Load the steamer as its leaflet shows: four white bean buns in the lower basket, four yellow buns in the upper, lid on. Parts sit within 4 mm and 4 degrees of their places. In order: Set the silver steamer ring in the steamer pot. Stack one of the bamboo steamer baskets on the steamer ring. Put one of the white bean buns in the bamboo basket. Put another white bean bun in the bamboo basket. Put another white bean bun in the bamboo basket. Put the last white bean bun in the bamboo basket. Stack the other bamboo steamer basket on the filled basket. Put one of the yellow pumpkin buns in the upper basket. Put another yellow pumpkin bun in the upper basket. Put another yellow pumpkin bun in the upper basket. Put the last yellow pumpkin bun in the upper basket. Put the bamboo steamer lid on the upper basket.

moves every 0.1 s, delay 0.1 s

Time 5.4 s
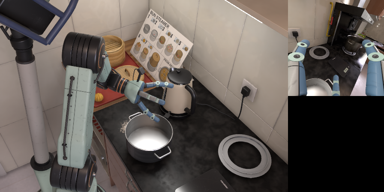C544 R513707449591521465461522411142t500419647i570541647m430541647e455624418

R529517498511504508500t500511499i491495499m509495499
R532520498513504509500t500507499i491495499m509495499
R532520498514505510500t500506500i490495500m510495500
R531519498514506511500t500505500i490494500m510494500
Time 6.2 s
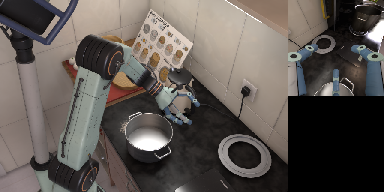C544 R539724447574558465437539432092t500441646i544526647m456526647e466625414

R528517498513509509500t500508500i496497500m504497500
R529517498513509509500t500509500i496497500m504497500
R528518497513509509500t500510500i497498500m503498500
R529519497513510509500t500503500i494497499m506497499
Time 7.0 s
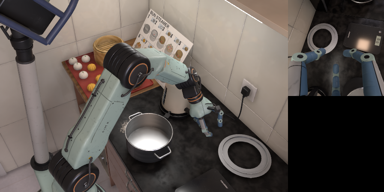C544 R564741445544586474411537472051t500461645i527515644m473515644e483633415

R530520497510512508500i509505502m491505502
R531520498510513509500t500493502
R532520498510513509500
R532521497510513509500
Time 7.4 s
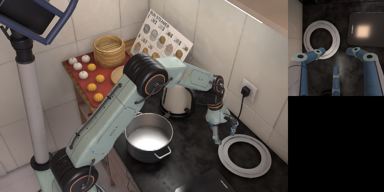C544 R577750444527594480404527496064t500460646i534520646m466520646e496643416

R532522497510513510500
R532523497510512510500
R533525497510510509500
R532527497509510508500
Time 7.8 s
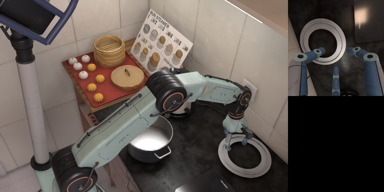C544 R591760443510599491402512517065t500459647i535520646m465520646e511658415

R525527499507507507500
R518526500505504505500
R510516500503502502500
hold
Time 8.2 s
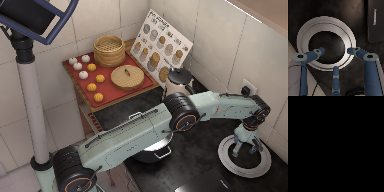C544 R600771443500600500404500527065t500459647i535520646m465520646e523679413

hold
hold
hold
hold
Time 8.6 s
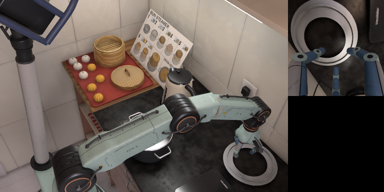C544 R601771443500600500404500527065t500459647i535520646m465520646e523681412

R504508501
R508516501
R508522501499500501500
R507522501
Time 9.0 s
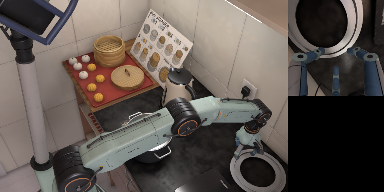C544 R603776443500600500404500527065t500459647i535520646m465520646e525685413

R504521502
R503519502
R502516502
R502512501
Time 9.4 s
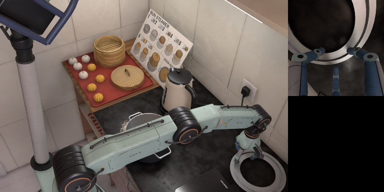C544 R604784444499600499404500527065t500459647i535520646m465520646e527697413

R501510501i500500501
R501510501
Ri500500503
hold
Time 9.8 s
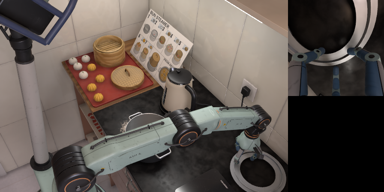C544 R604785444499600498404499527066t500459647i535521645m465520646e527700414

hold
R500495499503500498500i500500503
R498480497i501500504
R497469496503500498500i500500501
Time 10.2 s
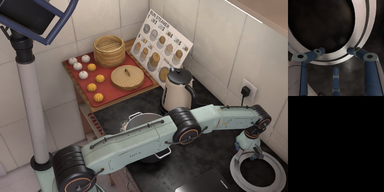C544 R604783443499600500404500527066t500459647i536520647m465520646e527697413

R497469496i500500499
R498481498
hold
R500500500
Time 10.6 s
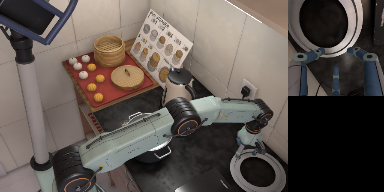C544 R603773442501600502404501527066t500459647i536520647m465520646e525684412

hold
hold
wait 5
R504499491500505500500
R507497482499510500500
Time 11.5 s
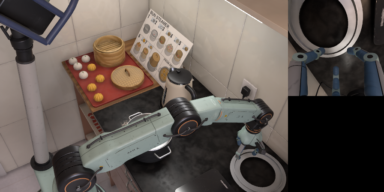C544 R603773442501600502404500527066t500459647i536520647m465520646e525684412

R508496478499514500500
R509497477500516500500
R509497477500516500500
R509498478499516500500
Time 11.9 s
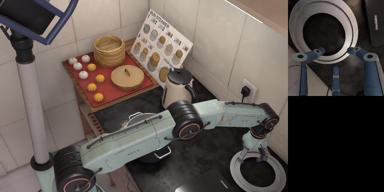C544 R606771433501600501411500545066t500459647i536520647m465520646e526684407

R509499479499514501500
R508500482500510501500
R504500490500506500500
R501500496
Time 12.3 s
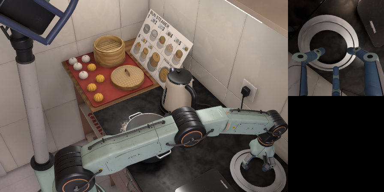C544 R610771424500600500422500562066t500459647i536520647m465520646e528686403

R500500500
hold
hold
hold
R499500502500505500500t500512500i489494500m510494500
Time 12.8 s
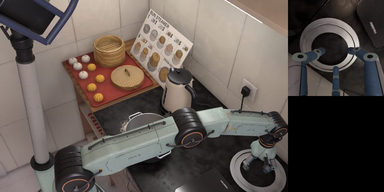C544 R611771423500600500423500564066t500459647i536520647m465520646e528686402

R498499504500510500500
R497499506500514500500t500512500i489494500m510494500
R497499506500516500500t500502500i498499500m501500500
R498499505500517500500t500509497i489493496m511494496
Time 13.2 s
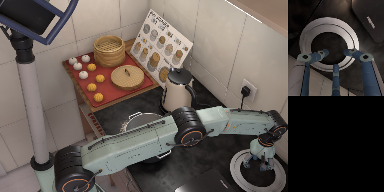C544 R610770425500600500432500573044t500471647i526515647m474515646e528686403

R498500505500517500500t500505500i496497500m504498500
R498500505500518500500i496498500
R498499505500518500500t500499501i500500501m499500501
R497499505500518500500t500512495i484491492m515491493
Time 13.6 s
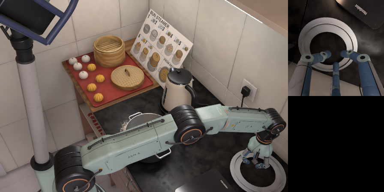C544 R609770427500600500451500587031t500477646i520511646m479512645e528685404

R497500505500517500500t500499500i500500501m501500500
R497500505500517500500t500498501
R498500505500516500500i508505504m493504504
R498501505500513500500
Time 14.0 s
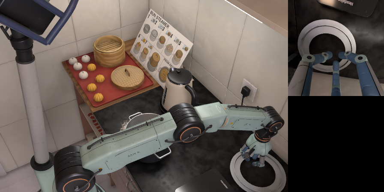C544 R608770429500600500480500598024t500479646i517509645m483510645e527684406

R498502505500510500500
R499501503500506500500
hold
hold
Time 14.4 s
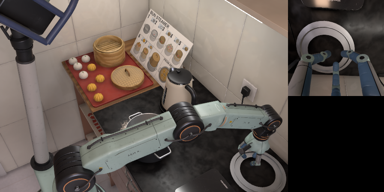C544 R607770431500600500496500600031t500476647i520512647m480512647e527684407

hold
hold
R501509499
R503518498
R504523498
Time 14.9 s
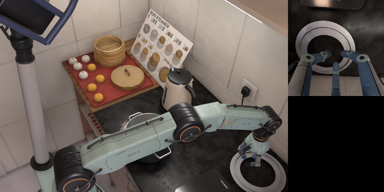C544 R607773431500600500496500600031t500476647i520512647m479512647e527685407

R504523498
R503521499
R502520499
R502517499
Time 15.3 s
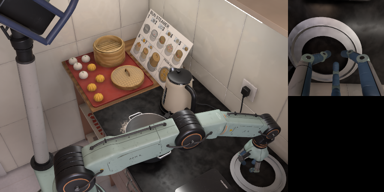C544 R609783430500600500495500600031t500476647i520512647m479512647e529693406

R502512499
R501507499
hold
hold
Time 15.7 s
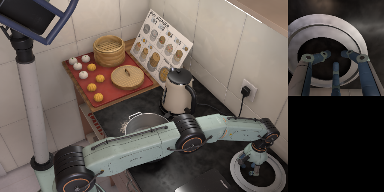C544 R609787430500600500496500600031t500476647i520512647m479512647e530698406

hold
Rt500488500i512507500m490506500
Rt500479500i523513499m482511500
Rt500481500i526515499m483510500
Ri524513498
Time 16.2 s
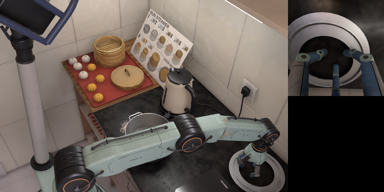C544 R609787430500600500496500600057t500462647i531518646m469518647e530698406

Ri517509498
hold
Ri506503500
Ri502501501
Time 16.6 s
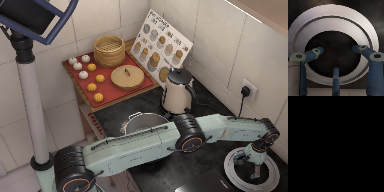C544 R609787430500600500496500600081t500455647i549528644m461522647e530698406

Ri499499501
Ri496498501
Ri494497501
Rt500480500i510506500m483510500
Ri511507500m482510499
